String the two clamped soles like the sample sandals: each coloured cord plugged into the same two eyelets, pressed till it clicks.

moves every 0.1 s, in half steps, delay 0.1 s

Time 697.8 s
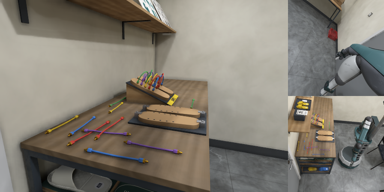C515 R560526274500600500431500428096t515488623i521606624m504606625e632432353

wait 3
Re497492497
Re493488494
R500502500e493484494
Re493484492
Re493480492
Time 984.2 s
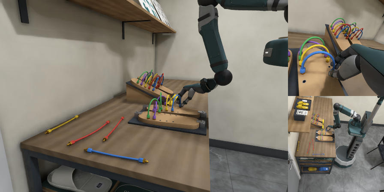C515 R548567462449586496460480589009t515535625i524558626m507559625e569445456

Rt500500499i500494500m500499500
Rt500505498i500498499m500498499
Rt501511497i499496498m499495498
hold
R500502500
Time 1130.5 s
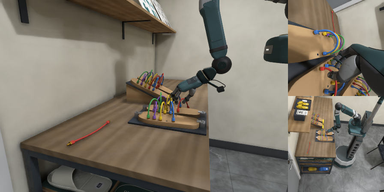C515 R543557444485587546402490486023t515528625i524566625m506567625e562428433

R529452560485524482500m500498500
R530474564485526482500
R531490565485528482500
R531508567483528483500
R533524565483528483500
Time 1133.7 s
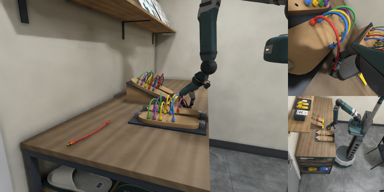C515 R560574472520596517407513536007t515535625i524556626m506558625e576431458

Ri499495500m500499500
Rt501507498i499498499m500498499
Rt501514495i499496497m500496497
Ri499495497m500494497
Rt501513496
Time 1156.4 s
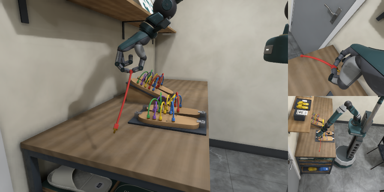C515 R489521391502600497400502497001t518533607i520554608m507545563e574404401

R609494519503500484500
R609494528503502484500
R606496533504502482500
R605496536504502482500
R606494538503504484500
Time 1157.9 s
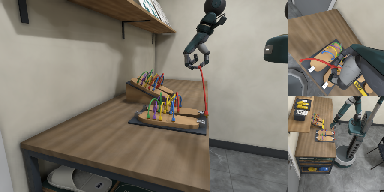C515 R554521423533594497407533517001t518533607i520554608m507545563e606384412

R514550565510498505500
R513552570511498507500
R513554574514498510500
R514556578518498513500
R517558579520498514500
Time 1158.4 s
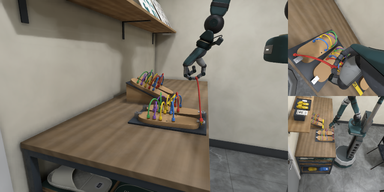C515 R557536443527596509405525518001t518533607i520554608m507545563e593393426

R516560577523498515500
R514564572523498515500
R513570563522498513500
R512576555521498511500
R511578547521498509500
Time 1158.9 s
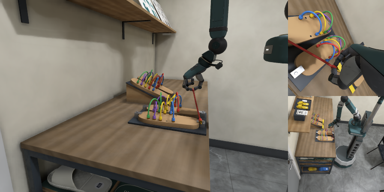C515 R560552459516595525403511520001t518533607i520554608m507545563e583407441

R509580541519498510500
R508580538519498510500
R507572531514500508500
R505562524508502504500
R503542514
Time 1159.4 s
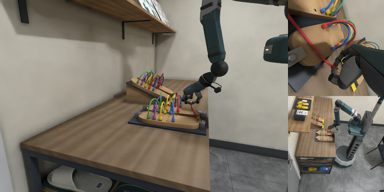C515 R562573470509591539402501521001t518533607i520554608m507545563e573437458

R502520506
hold
hold
hold
hold
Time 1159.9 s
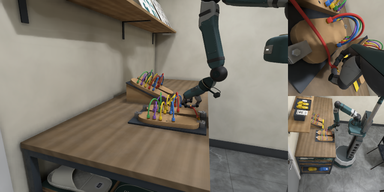C515 R562576471509591540402501521001t518533607i520554608m507545563e573440459

R500500500t500501499i500497498
R500496500t501500500i500499500
R500476500t500498500i500502500
R500460500t500495500i500504500
R502468499t499491501i499513499m500499503
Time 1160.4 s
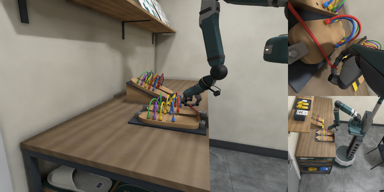C515 R562571471509591540402501521004t518531607i520556609m507545563e574435458

Rt499493500i498511499m500499506
Rt499499499m500498507
Ri498502500m500500506
Ri499500500m500500505
hold
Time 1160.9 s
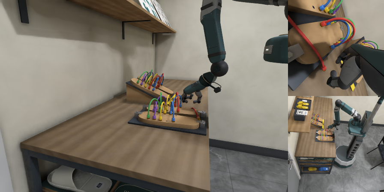C515 R562570471509591540402501521013t517526606i518567608m507543571e574433457

Rt500498504i499504506m499500506
Rt501488514i500516515m499502522
Rt500474518i502529517m498523543
Rt501469513i505531509m500555545
Rt499472503i506521501m501554529
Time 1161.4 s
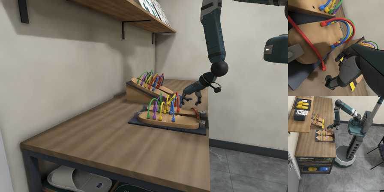C515 R562570471509591540402501521047t518509623i518591625m505553607e574433457

Rt497485498i505510498m502541509
Rt497493498m501519500
Ri501502500
hold
hold
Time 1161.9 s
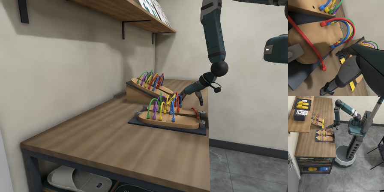C515 R562570471509591540402501521096t515488623i524606624m506606625e574433457

hold
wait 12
R500498500501500504500t500502501i500497501m500498500
R502492493507502512500t500518501i500485501m500488500
R505486483512502521500t500517501m500487500
R503482480514502527500i500489500m500488500
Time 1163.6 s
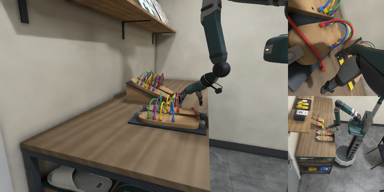C515 R562569470504590543403494522085t515497625i524596626m506599625e574434457

R505480479515502529500t500511500i500490500m500488500
R505480479516500530500t500507500i500488500m500488500
R506484481514500527500t500507500i500489500m500488500
R502490489511500517500t500505500i500496500m500495500
Ri500497500m500495500
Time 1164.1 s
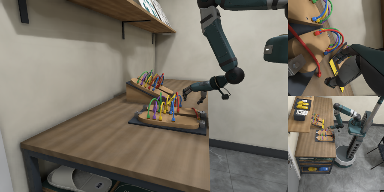C515 R563563465483582555408467520052t515512624i524579626m506580625e569448458

Rt500504500
R500500500500500500500i500497500
Ri500499500
Rt501506499i500496499m500496499
Rt500501500i500501500m501500500
Rt500499500i500501500m500501500
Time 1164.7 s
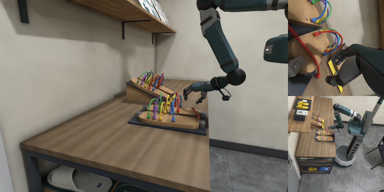C515 R562563465482582555408467520042t515518624i524575625m506576625e569448458

hold
hold
hold
R504524500499500496500t500506500i500494500m500495500
R504546500497500492500t500512500i500488500m500489500
R503550503497500492500m500489500
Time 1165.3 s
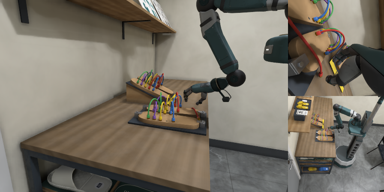C515 R563567465484582554407469520041t515519624i524574625m506575625e569450458

R502542506498500494500t500504500i500498500m500498500
R500534506499502496500t500501500i500498500m500497500
R497526510t500503499i500497499m500498499
Rt501511497i499492498m500493498
Rt500502500i500498500m500499500
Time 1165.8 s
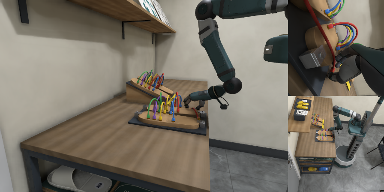C515 R563576466487584554406472521022t514529623i524565625m506566625e569458460

Rt501506499i500497500m500497500
R500500500t501511497i499495499m500495499
Rt500500502i500497501m500497501
Rt499498502i501498501m500497501
Rt500495502i501502501m500501501
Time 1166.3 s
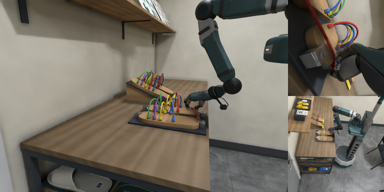C515 R563576467487584553406472521011t515535624i523560626m506561625e569458460

Rt501507498i500496499m500495499
Rt501514495i499493497m500493497
Rt501514495i499492497m500492497
Rt500506498i499497499m500496498
hold
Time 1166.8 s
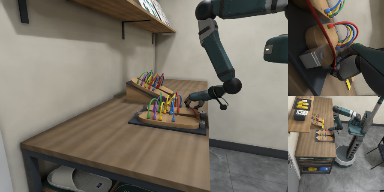C515 R563576467487584553406472521004t516539623i524557624m506559625e569458460

hold
hold
R497472499492502495500
R494440496483502489500
R489414487474504488500t500507498i500497499
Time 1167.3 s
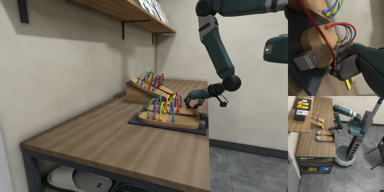C515 R563570466491587548406477523005t516538623i523557625m506559625e570448458

R483402478467506487500t500506498
R482396475465508485500t500507498
R481396473465510485500t501509497i499496499m500495498
R478398470467510485500t501510497i499495499m500494498
R475406462468508484500t501511496i499495498
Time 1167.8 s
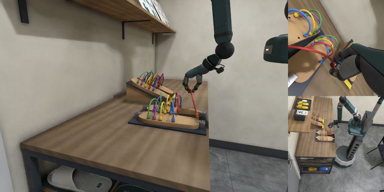C515 R559547459504597523406495534004t516539623i524557625m507559625e580412445

R466426442476498488500i499494498m499493497
R456450422483490494500
R450478410490482502500
R447496404496478508500
R449504402497476510500
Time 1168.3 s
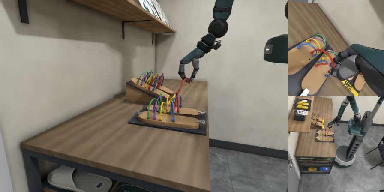C515 R548533439508599509403505525003t516539623i524556625m506558625e591393423

R449508404496478512500
R458528422494490517500
R472552448489504523500
R486566480486516526500
R499568503485524529500
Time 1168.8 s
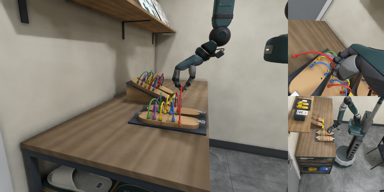C515 R539540423493600504402493519003t516539623i524556625m506558625e580400418

R507558512484528525500t500509497i499496498m500494498
R509548514480528522500t501510496i499495498
R505540513479528518500t500507498i499497499m500495498
R503536514478526517500
R504532516478526517500
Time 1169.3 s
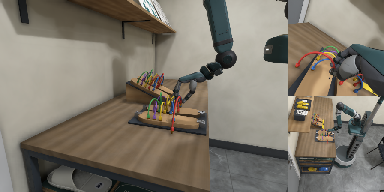C515 R539555426471595490415479548004t516538623i524557625m506558625e561425426

R506534515478526515500
R505534513478526515500
R503534514478524515500
R498532518481522511500
R494528517483518506500
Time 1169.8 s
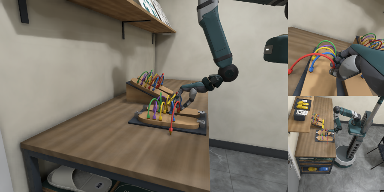C515 R539563428457588481429480568004t516538623i524557625m506558625e557438430

R494524513490510502500
R498520507
R501512502
R501506502500500500500
Rt500509497i499495499m500494498
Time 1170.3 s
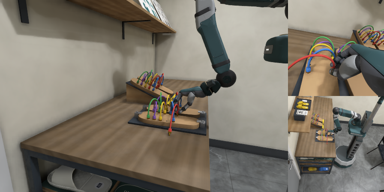C515 R538567431453586478435483574004t516539623i524557625m506558625e556445433

Rt500511496i499494498
Rt500512496m500493497
R500504500
R500498500
R498494501
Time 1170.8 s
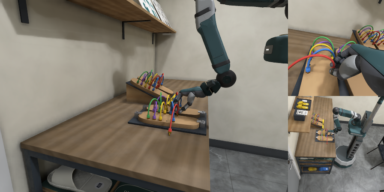C515 R538567431453586478435483574003t516539623i524556625m507558625e556444433

R493494505
R493496509500502500500t500507498i499496499m499495498
R495504508
R497512503
R500510500
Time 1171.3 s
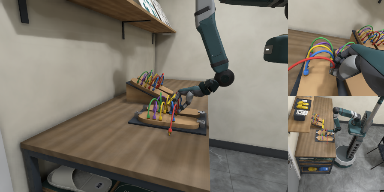C515 R537567432453586479435483574004t516538623i524556625m506558625e557444434

Rt500509497i499495498m500494498
Rt500510497
Rt500512496i498494498m500493497
Rm500492497
Rt500513496i498493498
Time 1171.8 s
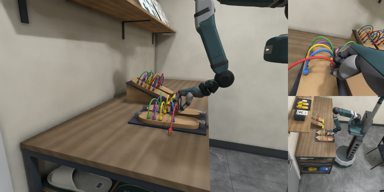C515 R537567432453586479435483574003t516539623i524556625m506558625e556444434

R500506500497502499500t501519492i498490496m499489495
R501510502494506500500t502523490i498488495m499487494
R503516503492508503500t502524489i498487495
R505520502494506502500m500487494
R503522501
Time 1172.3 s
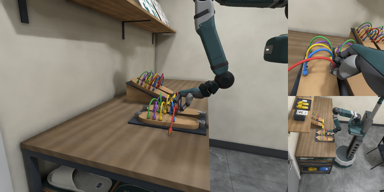C515 R537568433450584477439485578001t517541623i525556625m506558625e556447434

R498522501
R497522497
R499520496499498496500
R500522496
R499522498
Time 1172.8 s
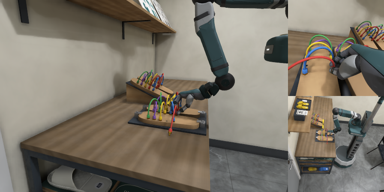C515 R537570433450584477439485578001t518541623i526556625m507558625e556448434

R499516498
R497506499499500496500
R497500499
hold
hold
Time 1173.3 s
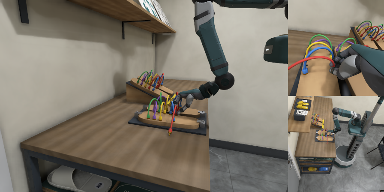C515 R537569432451584477439486578001t517541623i526556625m507558626e556447434

R497502499m499486493
Rt500515493i497491496m499490495
Rt499500499i498500499m499499498
Rt498489501i499508500m499506499
Rt498487502i500510500m500508500
Rt498486502i500510500m501509501
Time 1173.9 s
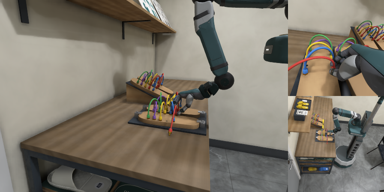C515 R537569432452584477438486578009t516536623i525560625m506561624e556447434

Rt500494501i499506500m501505501
Rm500501500
R501498502i499504501
R506480504i499503501
R512458504500502500500m500499500
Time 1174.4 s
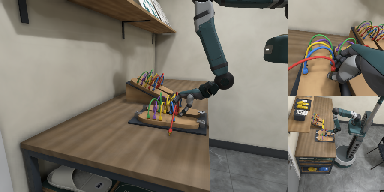C515 R537569432452584477438486578025t515527625i523567625m506567625e556447434

R524442485501498497500t500501500i500499500
R535436462502490493500i501497500
R529444440502480489500
R513458427503472484500
R493474424505468483500
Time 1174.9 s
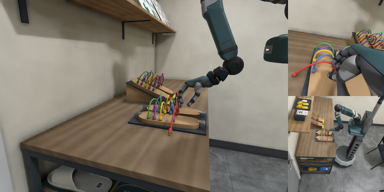C515 R544554424459588474431489571023t515528625i524566626m506566625e560431429

R479488427505468483500
R464504430506468481500
R452518435506470481500
R444532446505476485500
R439544461504482488500
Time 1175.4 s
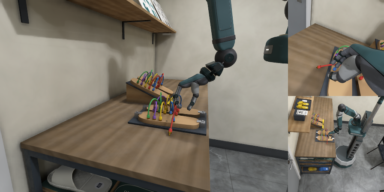C515 R535556405484594471412500547022t515528625i524566625m506566625e562420410

R440550475505486490500
R448550485504490492500
R467532493
R489512498
R500500500500500500500
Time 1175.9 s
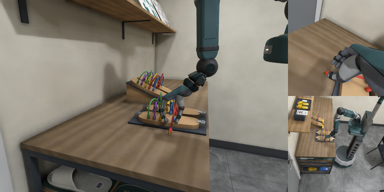C515 R524566401492596472409504540022t515528625i524566626m506566625e558427407

hold
hold
R501520502503496508500
R503540501507492514500
R501544497506492511500
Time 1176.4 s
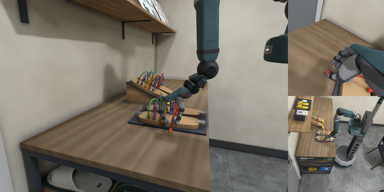C515 R525570401488596474407499537022t515528625i524566626m506566625e555433407

R498534494
R499518496
hold
hold
hold
Rt500505500i500495500m500495500
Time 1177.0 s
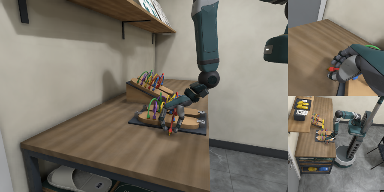C515 R524575401487596475407497536022t515528625i524566626m506566625e553438407

hold
Rt500505500i500494500m500495500
Rt500505500i500494500m500495500
Rt500505500i500494500m500495500
Rt500505500i500494500m500495500
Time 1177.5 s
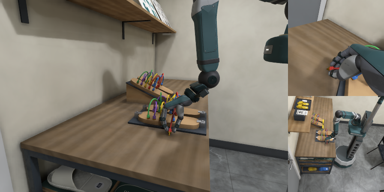C515 R524575401487596475407497536008t515535625i524558626m506558625e553438407

Rt500501500i500498500m500495500
Rt500507498i499497499m500498499
Rt501513495i498495497m500496497
Rt501518493i498492497m499494496
Ri498492497
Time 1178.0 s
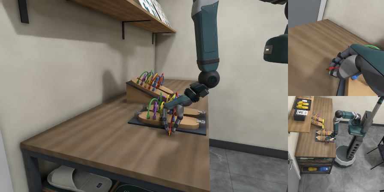C515 R524575401487596475407497536004t515537624i524556625m507557625e553438407

Ri498491497m499492496
Rt502515495
hold
hold
R503484503505494502500
